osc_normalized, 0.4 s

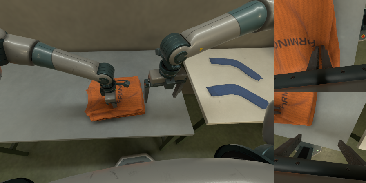R 405 -159 1009, -1 0 -100, 3 -100 0, 128. L 473 73 869, 0 0 -100, -100 -2 0, 8. Base. Head -8 55. Camera 127 -11 1481, 56 -8 -82, -14 -99 0

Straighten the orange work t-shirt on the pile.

[0.000, 0.000, 0.000, 0.000, 0.000, 0.000, -1.00, 0.000, -0.002, 0.007, 0.000, 0.000, 0.000, 0.86, 0.000, 0.000, 0.000, 0.000, 0.000]
